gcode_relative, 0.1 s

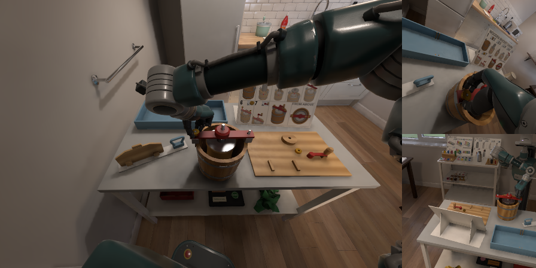R 424 154 217, -1 -1 -100, 97 -23 -1, 25, tips 11 25 124, 24 67 125, 6 65 124, -10 43 56, -22 42 51. Base. Camera 128 26 541, 64 23 -73, 34 -94 0

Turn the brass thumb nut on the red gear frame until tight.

G91 G1 X0.0 Y0.0 Z0.0 A0.0 B0.0 C-0.2 S48.5
M100 (thumb) 0.7 -2.7 0.5
M100 (index) 0.0 2.3 0.0
M100 (middle) 0.0 3.0 0.5
M100 (ring) 0.0 -1.1 1.7
M100 (little) 0.5 -1.1 1.2
